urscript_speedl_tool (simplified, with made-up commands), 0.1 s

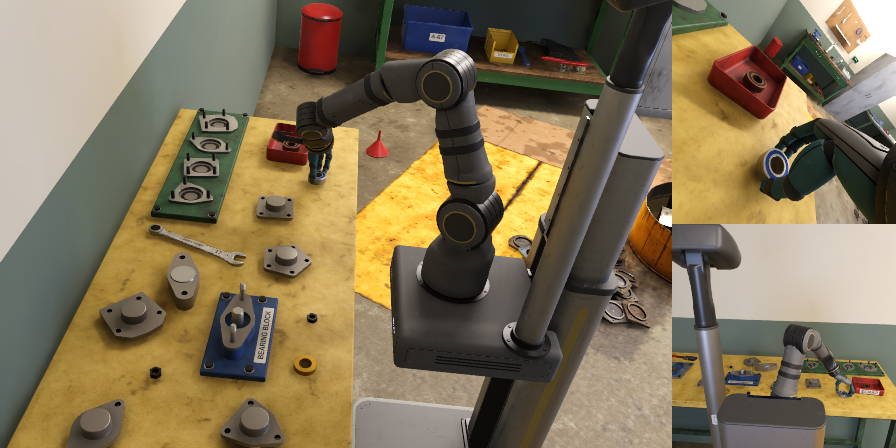R 46 815 1331, 0 100 0, 37 0 93, 35, tips 13 12 104, 21 60 105, 5 60 105. Base. Camera 836, 6 58 81, 99 -11 0

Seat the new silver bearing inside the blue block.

speedl(in_tool([-0.002, -0.014, -0.147, 0.00, 0.00, -0.60]), a=5)
rq_move(191)
set_thumb([0.000, 0.000, 0.000])
set_index([0.000, 0.000, 0.000])
set_middle([0.000, 0.000, 0.000])
set_base([0.000, 0.000, 0.00])
